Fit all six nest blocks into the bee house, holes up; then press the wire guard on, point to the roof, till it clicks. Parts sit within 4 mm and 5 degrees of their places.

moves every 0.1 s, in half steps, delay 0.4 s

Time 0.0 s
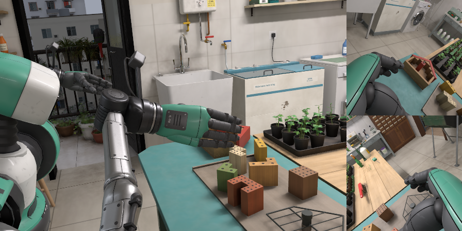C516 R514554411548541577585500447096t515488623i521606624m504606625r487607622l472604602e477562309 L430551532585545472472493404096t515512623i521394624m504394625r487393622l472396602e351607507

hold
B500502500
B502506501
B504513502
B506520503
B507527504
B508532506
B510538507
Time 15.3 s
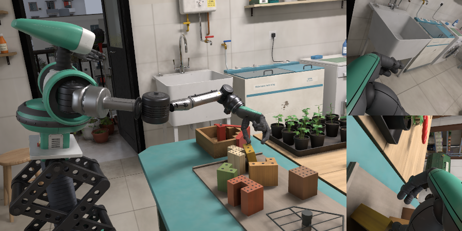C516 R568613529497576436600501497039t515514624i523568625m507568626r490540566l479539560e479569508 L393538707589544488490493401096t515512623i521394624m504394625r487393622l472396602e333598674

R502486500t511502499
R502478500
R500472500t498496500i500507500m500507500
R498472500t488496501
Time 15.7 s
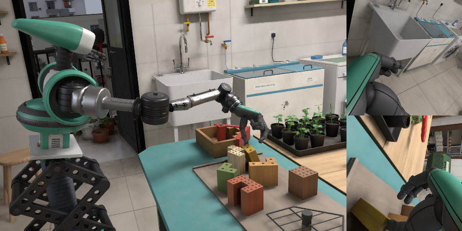C516 R567612529497577436600501497036t522518625i523568625m507568626r490540566l479539560e479568506 L393538707589545488490493401096t515512623i521394624m504394625r487393622l472396602e333598674

R498484500t486497501
Rt489499500
hold
hold
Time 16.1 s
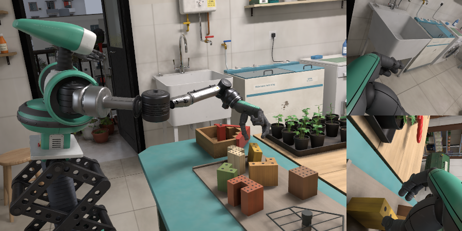C516 R567606529498577436600500497048t526515625i523578626m507578626r490540566l479539560e479565505 L393538707589545488490493401096t515512623i521394624m504394625r487393622l472396602e333598674

hold
hold
hold
R493496493490500499500t500502500i500498500m500498500
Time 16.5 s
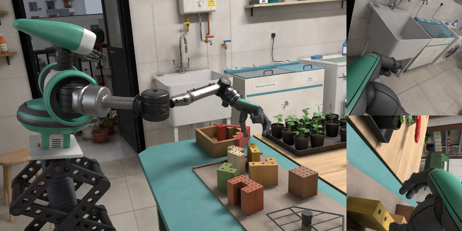C516 R567606529498577436600500497050t515514625i524579625m507579626r490540566l479539560e479565505 L393538707589545488490493401096t515512623i521394624m504394625r487393622l472396602e333598674

R486494483482500500500t500504500
R482502480478502500500t500510499i500496500m500495499r500500498l500501498
R482512482478502502500t500498500i500501500m500501500r499500500l500501500
R489520489484500502500r500500501
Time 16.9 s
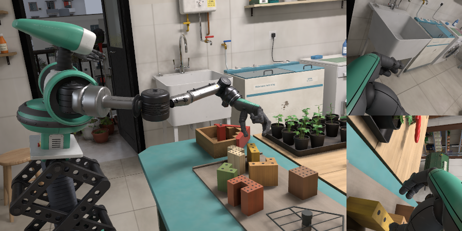C516 R566606528498575434600500497049t515515625i523579625m507579626r490540566l479539560e479565505 L393538707589545488490493401096t515512623i521394624m504394625r487393622l472396602e333598674

R496522496t500494500r500500501l500500501
hold
R500504500
hold
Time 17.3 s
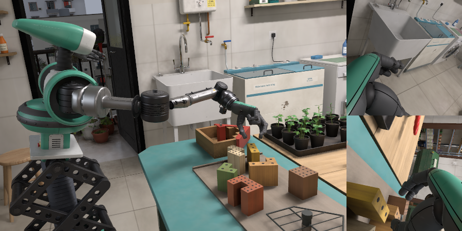C516 R563607524497565424600500496046t515517625i524578625m507578625r490540566l479539559e479566504 L393538707589545488490493401096t515512623i521394624m504394625r487393622l472396602e333598674

hold
R500518500t500503500i500499500m500499500
R500534500t501509499i500496499m500496499r500500499l500500499
R500540500t500504500i500499500m500498500r499500500l501500500
R500536500t500508499i500496500m500496499r500500498l501500499
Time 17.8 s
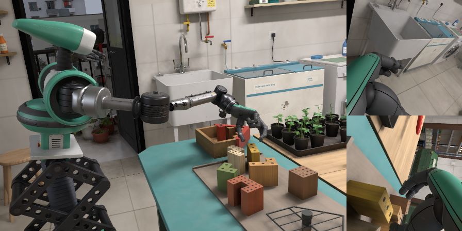C516 R563609524497564423600500496049t515514624i524579625m507579626r490540566l478539559e479567504 L393538707589545488490493401096t515512623i521394624m504394625r487393622l472396602e333598674

R500526500t499502500i500496500m500496500r500500501l500500501
R500516500t500502500i500495500m500495500
Rt500501501i500496500m500496501r500500501
Rt500502500i500496500m500496500
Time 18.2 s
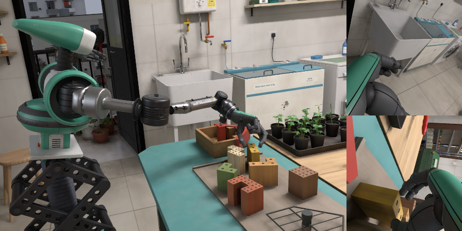C516 R563617524497564423600500496040t515521624i524576625m507576625r490540565l479539559e479570505 L393538707589545488490493401096t515512623i521394624m504394625r487393622l472396602e333598674

Rt500503500i500496500m500495500
Rt500504500i500496500m500495500
Ri500496500m500495500
Rt500498500i500496500m499500500
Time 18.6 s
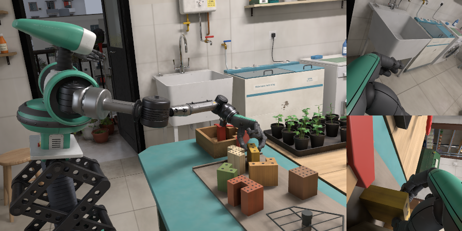C516 R563619524497564423600500496031t515524624i523570625m507570625r490540566l478539560e479571506 L393538707589545488490493401096t515512623i521394624m504394625r487393622l472396602e333598674

Rt500503499i500499500m500498499
Rt501511498i500497499m500495498r500500498l501500498
Rt502518495i499495498m500492497r500500497
Rt502519495i499492498m499491497r500500497l501500497
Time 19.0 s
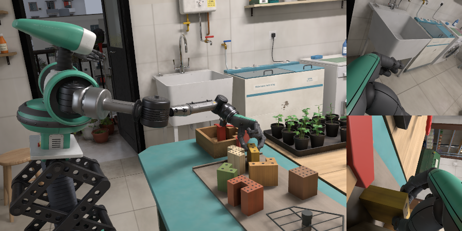C516 R563619524497564423600500496027t515525625i524567625m507566626r490540566l478539560e479571506 L393538707589545488490493401096t515512623i521394624m504394625r487393622l472396602e333598674

R500498500t501518495m499490497r500500497
R500484500r500500497l501500498
R500466500m500490496r500500497l500500498
R498448500r500500497l500500498e503474494
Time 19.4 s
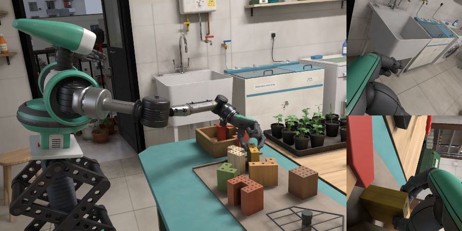C516 R563619524497564423600500496024t516527624i524566625m507566625r490540564l479539558e479571506 L393538707589545488490493401096t515512623i521394624m504394625r487393622l472396602e333598674

R498434500
R500418500r500501497l500501498
R498408502
R492408519500496500500
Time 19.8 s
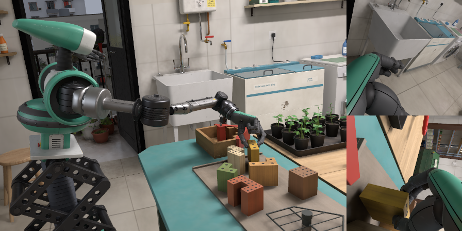C516 R563614524497564423600500496024t516527624i524566625m506566625r490540561l479540555e479570505 L393538707589545488490493401096t515512623i521394624m504394625r487393622l472396602e333598674

R484416540500490500500r500501498l500501498
R474436565498486500500e503472514
R468454582498484500500
R465472590498484500500r499502499
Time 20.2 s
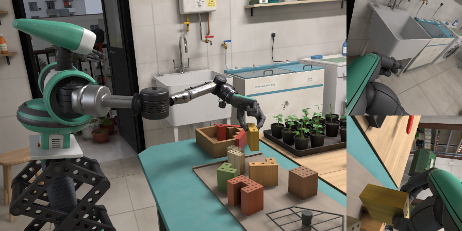C516 R563594526498565424600500497024t516527624i524566625m506566625r490541558l479540553e479561504 L393538707589545488490494401096t515512623i521394624m504394625r487393622l472396602e333598674

R465484592498484500500
R463496592498486500500
R463504592498486500500
R465516590500484500500e503502546
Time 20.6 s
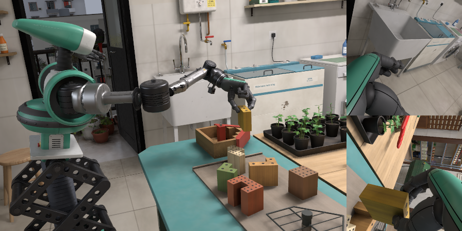C516 R558584540506564423600500507024t516527624i524566625m506566625r490541556l478541551e480558506 L393538707589545488490493401096t515512623i521394624m504394625r487393622l472396602e333599674

R468526582500484500500e500504540
R476534561500486500500
R486540538500490500500
R493538515
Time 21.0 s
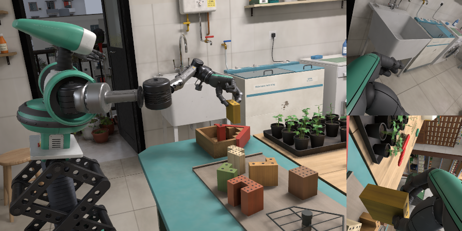C516 R550583560515563424598500519024t516527624i524566625m506566625r490543556l478541551e481558516 L393538707589545488490493401096t515512623i521394624m504394625r487393622l472396602e333598674

R498530504500498500500
R500518500
hold
hold
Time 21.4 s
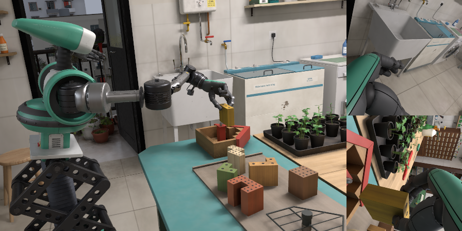C516 R546591572522563425596500528024t516527624i524566625m506566625r490543556l478541551e481560522 L393538707589545488490493401096t515512623i521394624m504394625r487393622l472396602e333598674

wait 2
R500502498500496502500
R500504496502494502500
R500510496
R500516496
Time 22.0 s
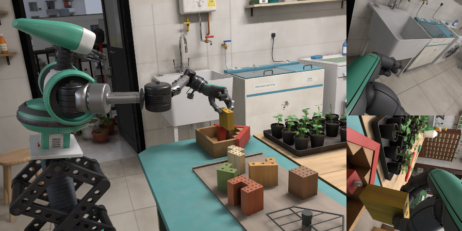C516 R546595572522563425596500528024t516527624i524566625m506566625r490543556l478541551e481562522 L393538707589545488490493401096t515512623i521394624m504394625r487393622l472396602e333598674

R500520498
R500522500
R498522504
R497520506
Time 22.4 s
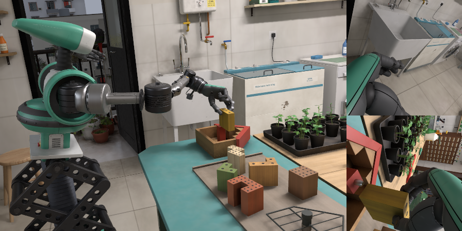C516 R546596571523564426595500531024t516527624i524566625m506566625r490543556l478541551e481563520 L393538707589545488490493401096t515512623i521394624m504394625r487393622l472396602e333598674

R498514504
R500512500
R500514500
R500516500
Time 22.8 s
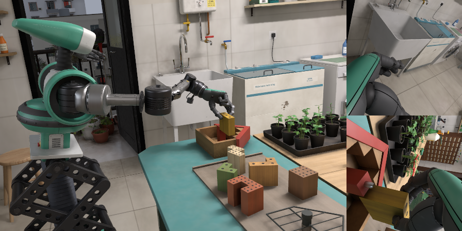C516 R546601572523564427595500531024t516527624i524566625m506566625r490543556l478541551e481566521 L393538707589545488490493401096t515512623i521394624m504394625r487393622l472396602e333598674

R500510500
hold
hold
hold
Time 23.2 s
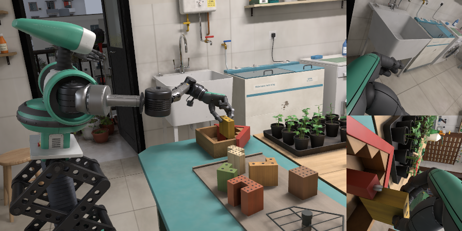C516 R546605572523564426595500531024t516527624i524566625m506566625r490543556l478541551e480567521 L393538707589545488490493401096t515512623i521394624m504394625r487393622l472396602e333598674

hold
R500514500498500500500
R500530500e500506504
R500538500498500498500
R502536498
R502534498
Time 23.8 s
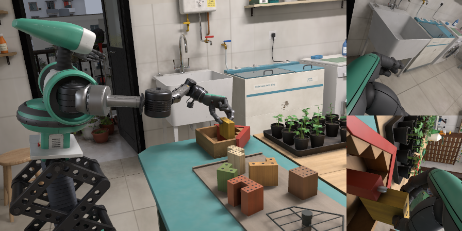C516 R546606572523564426595500531024t516527624i524566625m506566625r490543556l478541551e480567521 L393538707589545488490493401096t515512623i521394624m504394625r487393622l472396602e333598674

R500528498t500513497i499494498m500493497
R500520498t500504499i500498499m500498499
R500510500t500499500i500501500m500501500
Rt500499500i500501500m500501500
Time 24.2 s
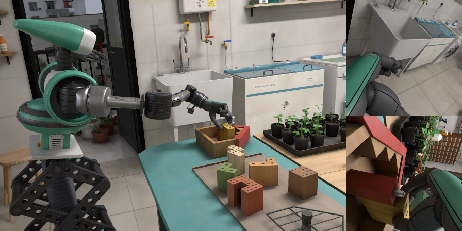C516 R546614572524562426595500531024t516527624i524566625m506566625r490543556l478541551e480571522 L393538707589545488490493401096t515512623i521394624m504394625r487393622l472396602e333598674

R500500498t500499500i500502500m500502500
Rt500498500i500503500m500502500
Rt500495500i500506500m500506500r500499501l500499501
Rr500499502l501498503
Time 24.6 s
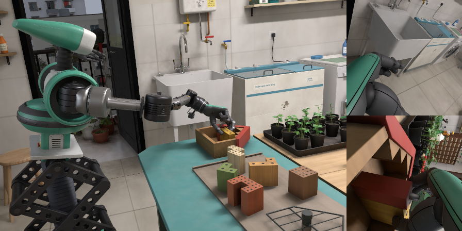C516 R546618572524562426595500531027t515525624i524567625m507567625r490543556l478541551e480572523 L393538707589545488490493401096t515512623i521394624m504394625r487393622l472396602e333598674

Rt500497500r500498506l501498505
R500496500r500499504l500500504
R500482500l500500503
R500464500t500497500i500502500m500503500r500498503
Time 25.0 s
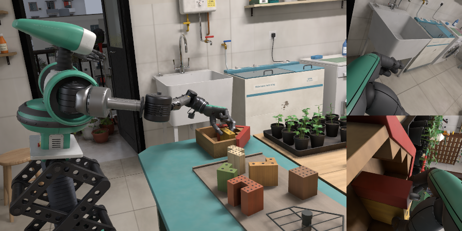C516 R546618571524562426595500531032t515523624i524571625m507570626r490543556l478541551e480572522 L393538707589545488490493401096t515512623i521394624m504394625r487393622l472396602e333599674

R501444494500498500500t500492500i500508500m500508500r500498503l501500502
R506436481t500487500i500513500m500513500r500499503
R519442452t500485500i500515500m500515500l500500502e501470454
R530456423500498502500r500501501e497472430
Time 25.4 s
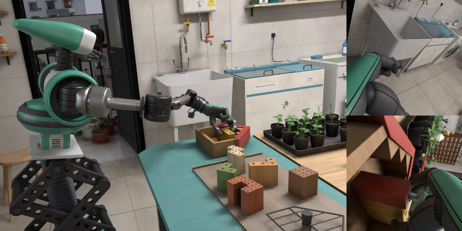C516 R546615572524562426595500531039t515520624i524574625m507574626r490541561l478540556e480571522 L393538707589545488490493401096t515512623i521394624m504394625r487393622l472396602e333599674

R537468406r500501501e492480420
R538478400502498500500r500501501l501500501e488488421
R540484401502498500500e485490427
R540486401500496500500r500500501
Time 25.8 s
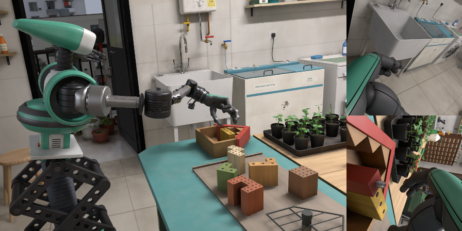C516 R548604567525562426595500532064t515508624i524587625m507587626r490539564l478540558e481566517 L393538707589545488490493401096t515512623i521394624m504394625r487393622l472396602e333598674

R538490400
R538494400500498500500
R540496399502498500500
R540498399
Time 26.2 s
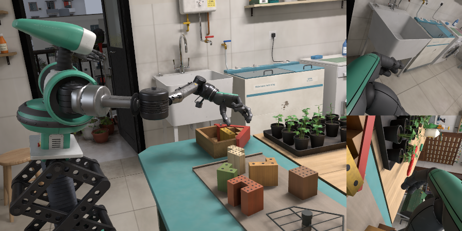C516 R558599543526563427594501534074t515502624i524591625m507592626r490540566l479540560e477562496 L393538707589545488490493401096t515512623i521394624m504394625r487393622l472396602e333598674

R538498400500498500500e478492458
R538500400500496500500e478490462
R538502402e479496468
R538506402500498498500e483500476
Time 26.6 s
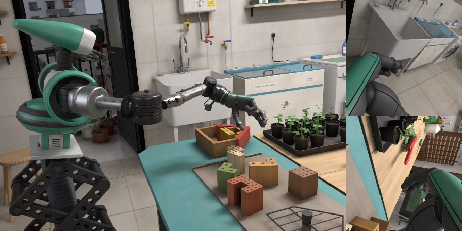C516 R566597521527564428594500535074t515502624i524591625m507592626r490540566l479539560e472562485 L393538707589545488490493401096t515512623i521394624m504394625r487393622l472396602e333598674

R538508402500496498500e488500481
R538510402
R536514402502496500500
R535520406
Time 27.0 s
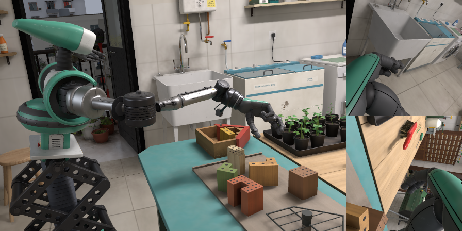C516 R574598503528564428593501537074t515502624i524591625m507592626r490540566l479539560e469561479 L393538707589545488490493401096t515512623i521394624m504394625r487393622l472396602e333598674

R531524425
R523530447500498500500
R511534471
R503530492500498498500
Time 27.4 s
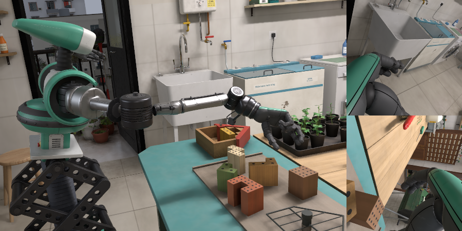C516 R582600481530564429592500539074t515502624i524591625m507592626r490540566l479539560e467562477 L393538707589545488490493401096t515512623i521394624m504394625r487393622l472396602e333598674

R500518500
hold
hold
hold
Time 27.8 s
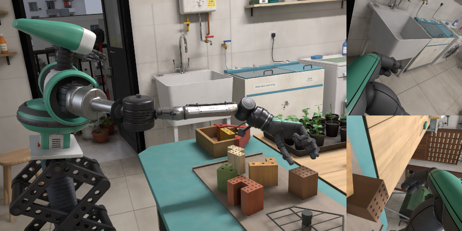C516 R587607468531564430592500540074t515502624i524591625m507592626r490540566l479539560e468564479 L393538707589545488490493401096t515512623i521394624m504394625r487393622l472396602e333598674

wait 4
R500518504
R501534506
R500540504
R500536502t500504500i500497500m500497500
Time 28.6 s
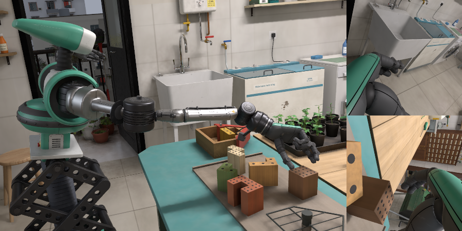C516 R587609469531564430591500541074t515502624i524591625m507592626r490540566l479539560e468565479 L393538707589545488490493401096t515512623i521394624m504394625r487393622l472396602e333598674

R500526502t500506500i500494500m500495500
R500514500t500506500
Rt500505500i500494500m500495500
R500502500t500505500i500495500m500495500
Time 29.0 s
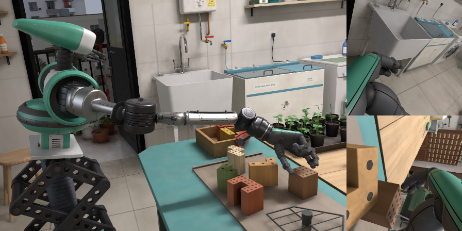C516 R587616469531564430591500540074t515502624i524591625m507592626r490540566l479539560e469567481 L393538707589545488490493401096t515512623i521394624m504394625r487393622l472396602e333598674

Rt500505500i500495500m500495500
Rt500505500i500495500m500495500
Rt500499500i500499500m500495500
Rt500504500i500499500m500498499
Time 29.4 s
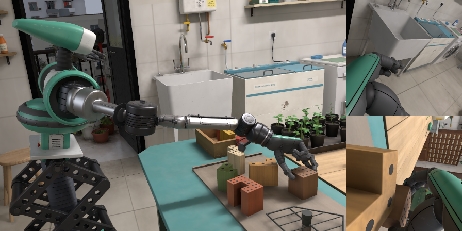C516 R587619470531564430591500541062t515508624i524585625m507586626r490540566l479539560e469568481 L393538707589545488490493401096t515512623i521394624m504394625r487393622l472396602e333598674

Rt500512500i499495500m499496499r500501498l500500498
Rt501520498i499492499m499493498r500500497
Rt501520497i499491499m500491498r500500497l501500497
Rt502520497i499489499m500490498r500500497
R498496500r500500497l501500498
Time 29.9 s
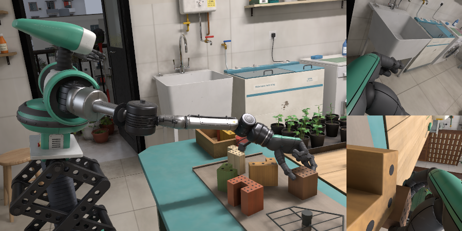C516 R587619470531564430591500541056t515510624i524581625m507581625r490540566l479539560e469568482 L393538707589545488490493401096t515512623i521394624m504394625r487393622l472396602e333598674

R498480500r500500497l500500498
R500460500500498500500t501519497r500500497l500500498
R496440502500494500500e492472481
R491426511500486500500r500501497l500501498
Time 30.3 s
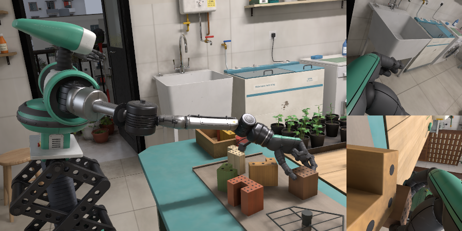C516 R587619470531564430591500541054t515512624i523581625m506581625r490540563l479540557e469568482 L393538707589545488490493401096t515512623i521394624m504394625r487393622l472396602e333598674

R479418528500478500500
R469416547500470500500
R460424564500464500500t500520497r500501499l500501498
R453438575500464500500
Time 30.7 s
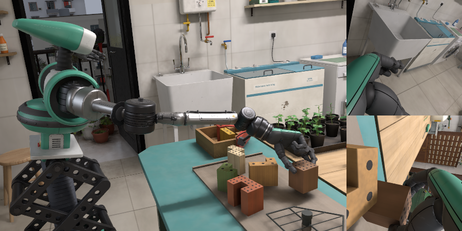C516 R587609470534564431590500544054t516512624i523581625m506581625r490540559l479540554e467563477 L393538707589545488490493401096t515512623i521394624m504394625r487393622l472396602e333598674

R448454584500464500500
R447462588500462502500r499501499
R447470588502462502500
R445476590502464500500
